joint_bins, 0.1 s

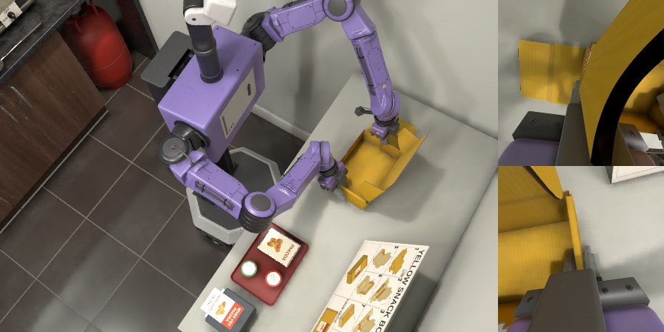R joints 91 13 65 99 -103 -89 133, 520 -9 27, 56 -12 -82, -14 -99 5, 14. L joints 130 21 20 97 -41 -40 39, 562 222 74, 20 -3 -98, -15 -99 0, 0. Torso joints 778. Base. Camera 607 -582 1531, -26 31 -91, 87 50 -8

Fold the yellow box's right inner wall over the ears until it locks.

128 128 128 128 128 128 128 14 126 128 129 126 131 123 127 14 128 128 128 128
